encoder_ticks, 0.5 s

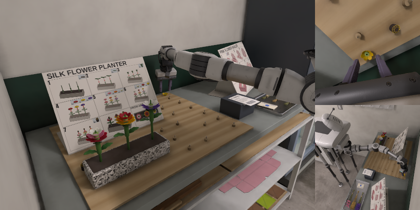R joints -23 97 99 46 80 76 -3, 974 -13 52, 20 -7 -98, 33 94 0, 43. Torso joints 615. Base. Camera 73 671 443, 75 -52 -40, -58 -81 -4
1788,3148,3171,2567,2954,2918,2017,43,615,0,0,2048

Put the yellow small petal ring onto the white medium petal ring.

1787,3130,3179,2571,2963,2898,2015,40,615,0,0,2048
